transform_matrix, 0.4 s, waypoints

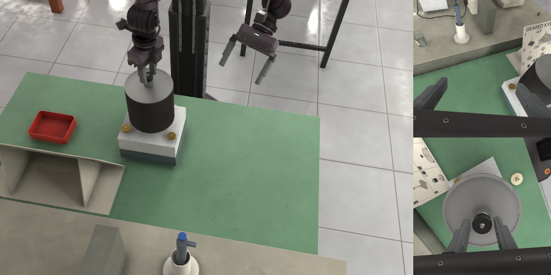R 501 2 1107, 0 -1 -100, -93 37 0, 38. L 496 275 1179, 70 -32 -64, -42 -91 0, 110. Base. Camera 1376 309 2025, -59 -8 -80, -18 98 4
right matrix: -0.370 -0.929 0.001 0.501 -0.929 0.370 -0.006 0.002 0.005 -0.004 -1.000 1.107; gripper: 0.038
left matrix: 0.581 -0.420 0.697 0.496 -0.269 -0.908 -0.322 0.275 0.768 -0.001 -0.640 1.179; gripper: 0.110
base: 0.000 0.000 0.000

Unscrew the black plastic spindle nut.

right matrix: -0.952 -0.305 0.002 0.500 -0.305 0.952 -0.007 0.002 0.000 -0.007 -1.000 1.107
left matrix: 0.581 -0.420 0.697 0.496 -0.269 -0.908 -0.322 0.275 0.768 0.000 -0.641 1.178
